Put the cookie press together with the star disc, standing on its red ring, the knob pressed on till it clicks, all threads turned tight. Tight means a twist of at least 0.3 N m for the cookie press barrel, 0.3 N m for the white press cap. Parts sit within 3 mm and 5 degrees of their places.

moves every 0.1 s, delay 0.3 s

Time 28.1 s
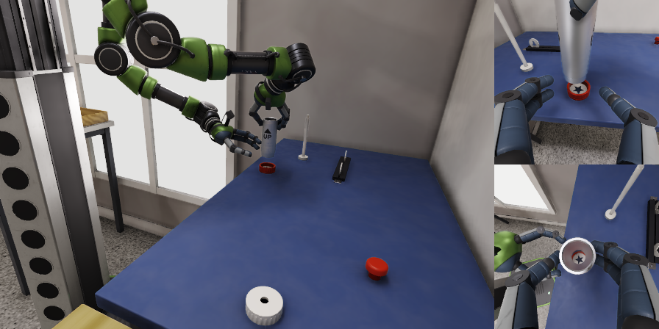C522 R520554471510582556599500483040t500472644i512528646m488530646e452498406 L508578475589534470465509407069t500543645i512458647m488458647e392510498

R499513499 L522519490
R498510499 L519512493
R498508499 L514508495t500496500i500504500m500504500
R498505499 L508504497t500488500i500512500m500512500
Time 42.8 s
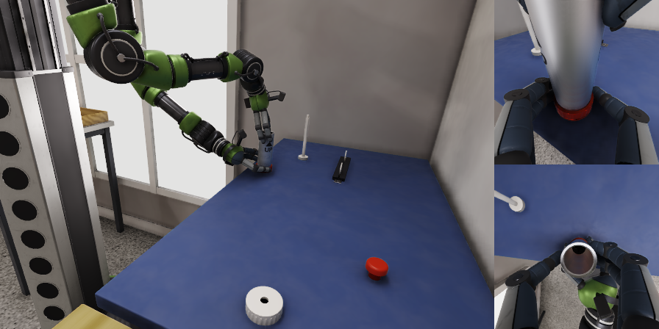C522 R519564472528596494480499402038t500474644i512527646m488531646e431506407 L519589470593535509506510401044t500529644i512471647m488466647e403511500

Rt500499500i500501500m500501500 Lt500501500i500499500m500499500
R500499500501499499500t500498500i500502500m500502500 Lt500502500i500498500m500498500
R499499499500495499500t500497500i500503500m500503500 L497499500500499499500t500503500i500497499m500497500
R497499499500489499500t500493500i500507500m500505500 L496499500t500505500i500495499m500496500
R495498500500484500500t500491501i500508500m500507500 L494499500t500506501i500494500
R493498499500481500500m500504500 L493499501i500496500m500500499
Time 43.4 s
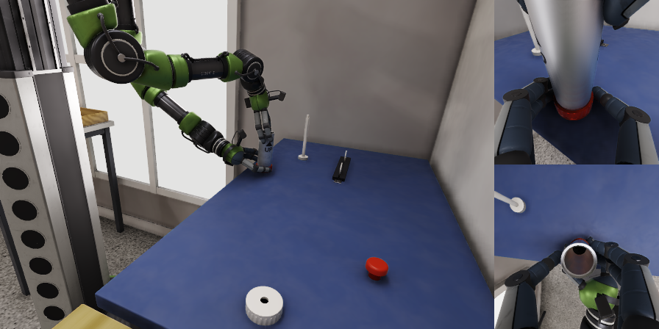C522 R520563472528596494480500402043t500471644i512530646m488534646e431506406 L519589470593535510507510401049t500531644i512468647m488463647e403511500

R493498499500481500500m500501500 L493499501t500503501i500499500m500503500
R494499499500484500500t500498500m500499500 L495499501
R496499499500489500500 L497499500
Rt500499500m500499500
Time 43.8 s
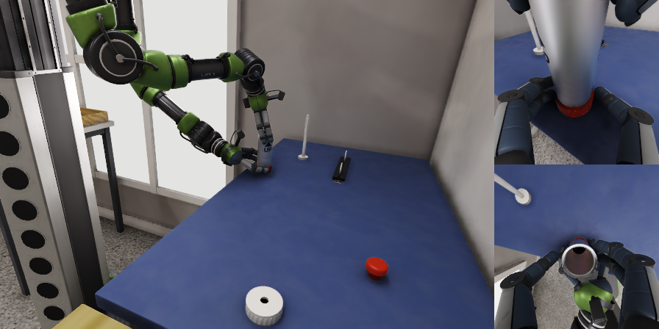C522 R518563472529596499498500400058t500463645i512537646m488539646e430507405 L517589471593534510507510401058t500537645i512463647m488461646e401511500

Rm500499500
R499499500
hold
hold
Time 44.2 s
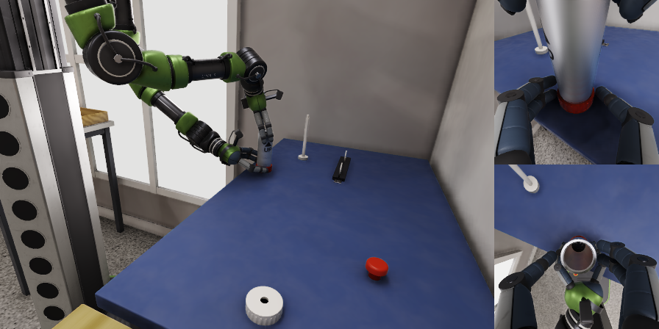C522 R517563472529596503510500401059t500462645i512537646m488539647e431507405 L517588471593534510507510401058t500538645i512463646m488463647e401511500

Rt500507500i500494500m500493500 L498499500t500495500i500505500m500505500
R499500499t500512500i500488500m500488500
R499501499t500512500i500488500m500488500 Lt500495500i500505500m500505500
Rt500501500i500499500m500499500 Lt500501500i500505500m500500499
Rt500507498i500496499m500495499 Lt500495499m500505499
R499501500t500519493i500486496m500485496 Lt500481495i500513497m500515497
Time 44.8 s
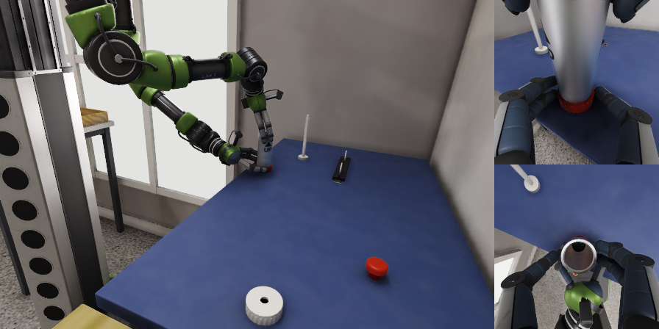C522 R517563472529596503510500401045t500469645i512531646m488531647e431507405 L516588471593534510507510401051t500535645i512467646m488466647e400511501

Rt500530487i500476492m500476492 Lt500469490i500522494m500524494
Rm500476492 Lt500467487i500525492m500527492
R500499500501505500500t500529488i500474492m500473492 Li500526492m500528492
R500499500501512500500 Lt500469488i500525492
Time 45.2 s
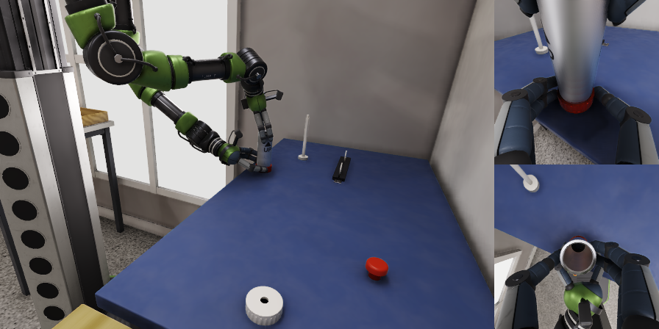C522 R517563472529596503510500401039t500473644i512529646m488529646e431506405 L516588471593534510507510401047t500532645i512469646m488467646e400511501

R500500500501520500500 Lt500470489
R500500500500524500500m500473491 Lt500471490
R500500501500524500500
R500500501501521499500 L498499500500499500500
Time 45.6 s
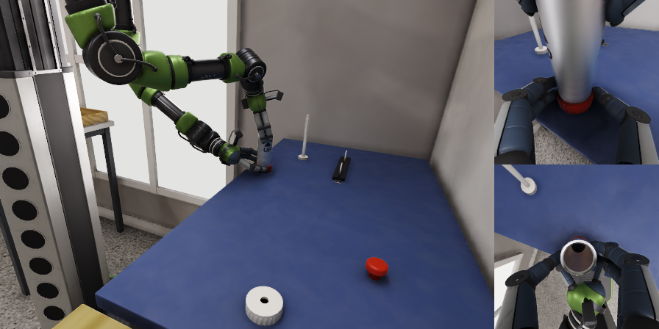C522 R517564472529596500500500400038t500474644i512529646m488530646e430507405 L516588471593534510507510401046t500531644i512468646m488466646e400511501

R500500500501515499500
hold
hold
hold
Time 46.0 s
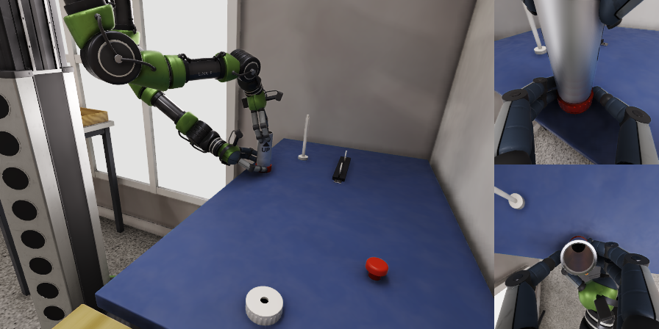C522 R517564472528596493476500403038t500474644i512529646m488530646e429507406 L516589471593534509506510401046t500530644i512468647m488466647e400511501

hold
R500500500500507500500
R500500500500512500500 Lt500473491i500525492m500528492
R500500500501516500500
R500500500501516500500
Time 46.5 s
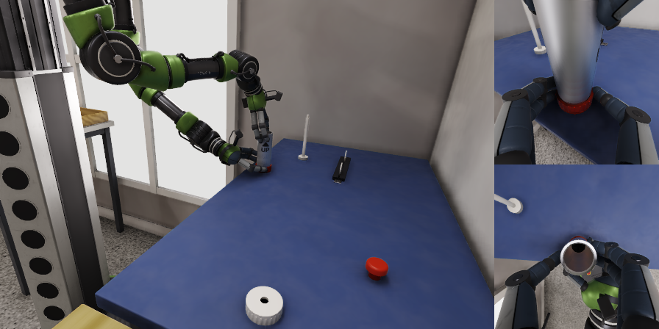C522 R517564472528596492474500404038t500474644i512529646m488530646e429507406 L516589471593534509506510401046t500530644i512468647m488466647e400511500

R500500500501512499500
hold
hold
hold
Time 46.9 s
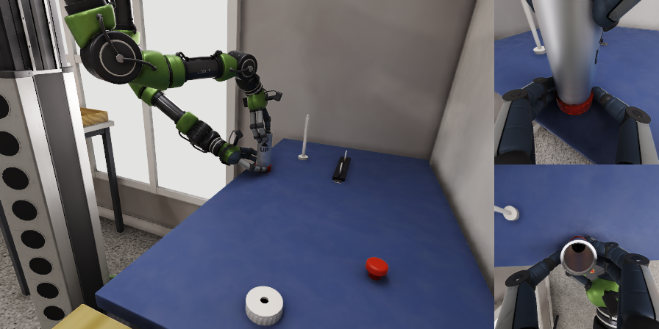C522 R517564472526596488460499409039t500474644i512529646m488530646e429506408 L517588471593534509506510401046t500530644i512468647m488465647e401511500

hold
R501499499501503500500t500515496i500486497m500485497 Lt500487497i500513497m500516497
Rt500499500i500499500m500499500 L498498501t500501500i500501500m500501500
R501498499t500499500i500501500m500501500 L498497501t500502500i500499500m500499500
R499497499t500497500i500503500m500502500 L497496500t500502500i500497500m500497500
